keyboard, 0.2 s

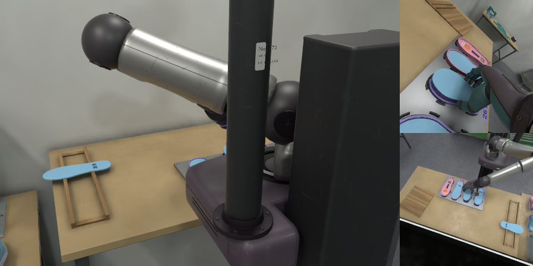R 123 501 983, 0 100 0, 92 0 39, 53, tips 15 13 124, 21 81 125, 4 79 125, -13 76 121, -27 76 109. Base. Camera 555, 0 40 92, 100 1 0

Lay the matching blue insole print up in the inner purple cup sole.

> s2 e1 x15 ring 0 -1 0
